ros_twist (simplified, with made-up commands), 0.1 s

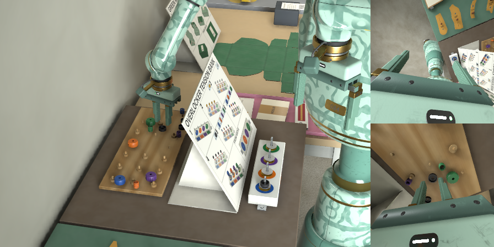R 213 -581 49, -1 0 -100, 29 -96 0, 31. L 389 134 467, 0 0 -100, 0 -100 0, 110. Base. Camera 1264 729 1080, -56 -64 -53, -75 66 -1

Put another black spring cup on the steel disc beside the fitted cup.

right_twist: {linear: {x: 0.007, y: -0.009, z: -0.069}, angular: {x: 0.00, y: 0.00, z: 0.00}}
right_gripper: {position: 0.031}
left_twist: {linear: {x: 0.000, y: 0.000, z: 0.000}, angular: {x: 0.00, y: 0.00, z: 0.00}}
left_gripper: {position: 0.110}
cmd_vel: {linear: {x: 0.000, y: 0.000}, angular: {z: 0.00}}
